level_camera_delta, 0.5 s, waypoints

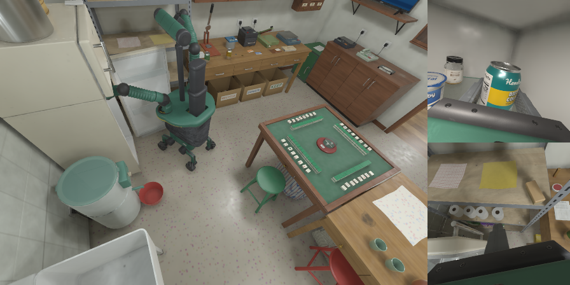R -293 789 1841, -37 83 42, 74 0 67, 0. L -1070 1073 1181, -99 7 -14, -14 0 99, 65. Base. Camera 1142, 7 80 60, 100 -9 0

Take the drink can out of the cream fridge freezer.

R500500500500500500501 L666494467500513500490 B500500500
